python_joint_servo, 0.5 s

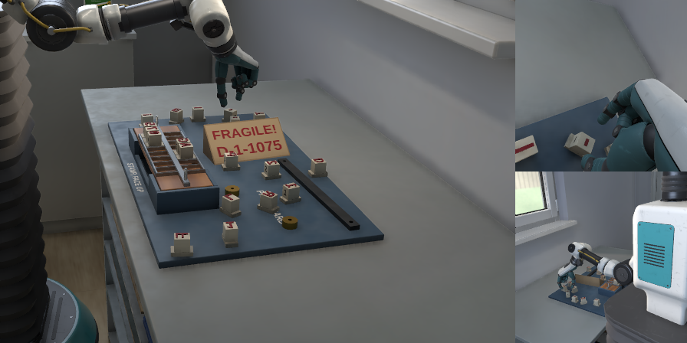R joints 39 -7 66 20 -77 -44, 611 -92 71, 0 0 -100, 68 73 0, 25, tips 15 19 124, 15 75 125, 6 44 74, -10 41 66, -22 39 60. Torso joints 412. Base. Camera 427 -1546 548, 16 90 -41, 99 -15 5
arm.servo_j([0.677, -0.123, 1.155, 0.345, -1.352, -0.767])
arm.gripper.move(0.025)
arm.move_thumb(0.015, 0.019, 0.124)
arm.move_index(0.015, 0.075, 0.125)
arm.move_middle(0.006, 0.044, 0.074)
arm.move_ring(-0.010, 0.041, 0.066)
arm.move_little(-0.022, 0.039, 0.060)
torso.move(0.412)
base.move(0.000, 0.000, 0.000)

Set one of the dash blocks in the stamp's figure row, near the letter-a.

arm.servo_j([0.672, -0.120, 1.130, 0.353, -1.326, -0.782])
arm.gripper.move(0.018)
arm.move_thumb(0.015, 0.024, 0.124)
arm.move_index(0.015, 0.070, 0.125)
arm.move_middle(0.007, 0.043, 0.074)
